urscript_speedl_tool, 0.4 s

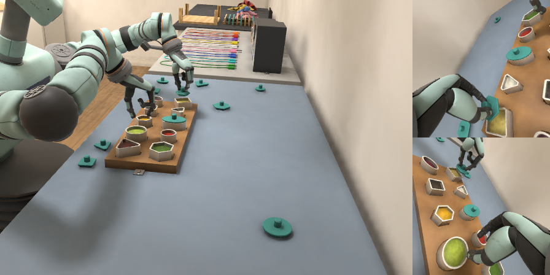R -149 367 919, 1 100 -1, 91 0 40, 17, tips 13 19 105, 13 60 105, 5 37 62. L -56 368 1152, 0 100 0, -82 0 57, 3, tips 13 -29 104, 13 -52 105, 5 -37 57. Base. Camera 463, 2 42 91, 100 -5 0

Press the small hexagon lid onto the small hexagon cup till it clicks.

speedl(in_tool([-0.038, -0.101, 0.000, -0.01, 0.01, -0.70]), a=5) # right
rq_move(203) # right
set_thumb([0.000, 0.000, 0.000]) # right
set_index([0.000, 0.000, 0.000]) # right
set_middle([0.000, 0.000, 0.000]) # right
speedl(in_tool([0.219, -0.003, -0.001, 0.00, -0.01, 0.01]), a=5) # left
rq_move(255) # left
set_thumb([0.000, 0.000, 0.000]) # left
set_index([0.000, 0.000, 0.000]) # left
set_middle([0.000, 0.000, 0.000]) # left
set_base([0.000, 0.000, 0.000])
